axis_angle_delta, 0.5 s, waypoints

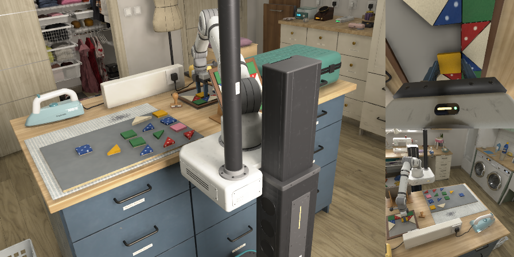R 685 -259 22, 0 0 -100, -100 -1 0, 53. Base. Camera -760 692 683, 77 -46 -45, -55 -83 -8

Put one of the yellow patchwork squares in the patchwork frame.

position: -0.3 0.3 -0.1; rotation: 0.71 -0.12 -0.69 0.4; gripper: 6.8
base: 0.0 0.0 0.0
